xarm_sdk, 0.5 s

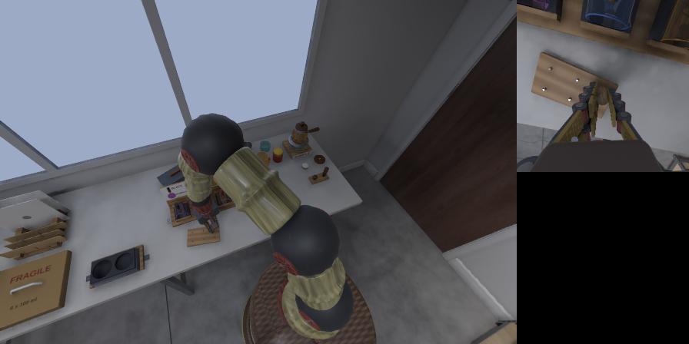R 474 201 884, -1 0 -100, 22 -97 0, 16. Base. Camera 46 165 1807, 55 -25 -80, -41 -91 0
arm.set_servo_cartesian([473.6, 201.4, 883.9, -180.0, 0.3, 12.9])
arm.set_gripper_position(100)
base.move(0.0, 0.0, 0.0)

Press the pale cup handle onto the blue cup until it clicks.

arm.set_servo_cartesian([474.6, 201.6, 915.4, -180.0, 0.3, 12.7])
arm.set_gripper_position(56)
